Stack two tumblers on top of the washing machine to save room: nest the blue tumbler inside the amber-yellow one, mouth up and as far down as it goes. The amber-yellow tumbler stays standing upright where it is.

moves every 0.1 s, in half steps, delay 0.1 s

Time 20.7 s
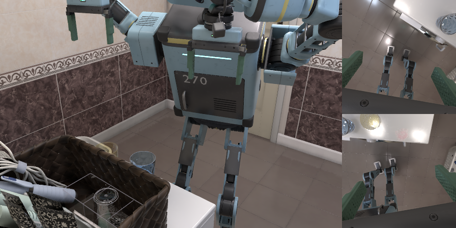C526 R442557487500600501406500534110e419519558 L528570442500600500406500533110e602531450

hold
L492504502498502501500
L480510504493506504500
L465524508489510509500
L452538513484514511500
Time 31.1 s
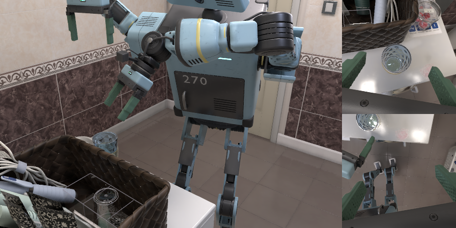C526 R442557487500600501406500534110e419519558 L459598454444576468450500587100e563544452

done
